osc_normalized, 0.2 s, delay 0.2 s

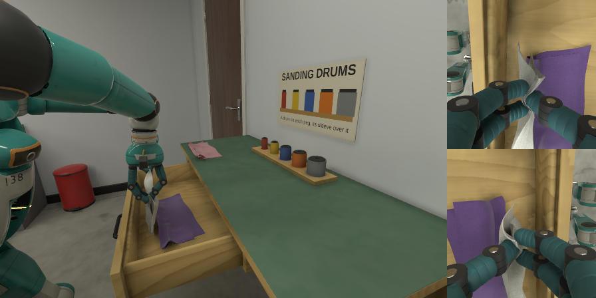R 445 -118 892, -11 -1 -99, -99 0 11, 0, tips 0 -11 145, 12 2 145, -12 1 147. L 446 112 890, -9 0 -100, 100 0 -9, 0, tips 0 13 145, 12 -1 145, -12 0 146. Base. Camera 479 -662 1160, 31 91 -28, 94 -34 -5

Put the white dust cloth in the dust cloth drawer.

[0.059, 0.000, -0.066, 0.005, -0.048, 0.001, 1.00, 0.000, 0.000, 0.000, 0.000, 0.000, 0.000, 0.000, 0.000, 0.000, 0.059, 0.001, -0.069, -0.003, -0.044, -0.001, 1.00, 0.000, 0.000, 0.000, 0.000, 0.000, 0.000, 0.000, 0.000, 0.000, 0.000, 0.000, 0.000]
